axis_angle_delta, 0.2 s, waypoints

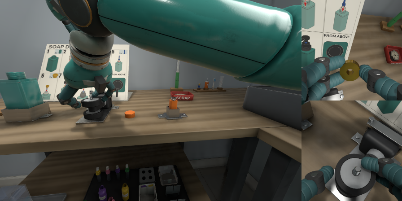R 377 314 62, 35 64 -69, 93 -32 17, 43, tips 0 -32 145, 12 19 144, -12 38 147. L 485 370 231, 73 -8 -68, 22 -92 34, 16, tips 0 16 145, 12 -16 146, -12 -16 146. Base. Head 24 17. Camera 180 38 146, 88 39 -29, 40 -91 0

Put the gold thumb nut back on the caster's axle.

right position: 0.0 0.0 0.0; rotation: 0.89 0.46 -0.03 0.8; gripper: 6.2; thumb: 0.0 -0.8 0.0; index: 0.0 1.9 0.2; middle: 0.0 0.4 0.0
left position: 0.0 -0.1 -0.1; rotation: 0.25 0.96 0.15 0.7; gripper: 0.2; thumb: 0.0 -1.6 -0.6; index: 0.0 1.3 -0.5; middle: 0.0 1.6 -0.7
base: -0.1 0.0 0.0
head: 0.3 -0.2
